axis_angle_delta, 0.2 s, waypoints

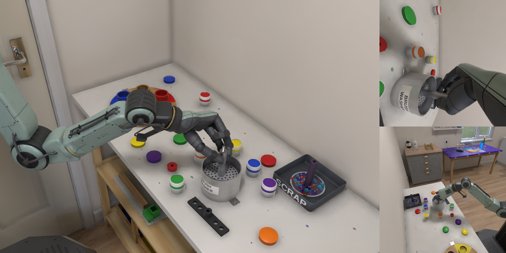R 574 -370 128, 30 -70 -64, 92 39 1, 12, tips 19 40 148, 31 72 150, 8 70 150, -14 51 68. Base. Camera 78 -927 796, 45 65 -61, 83 -56 2

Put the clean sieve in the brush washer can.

position: 0.0 0.0 -1.8; rotation: -0.94 0.29 0.16 0.5; gripper: 0.0; thumb: 0.2 1.2 -0.4; index: -0.1 -0.6 -0.2; middle: -0.1 -0.6 -0.3; ring: 0.0 0.0 0.0
base: 0.0 0.0 0.0
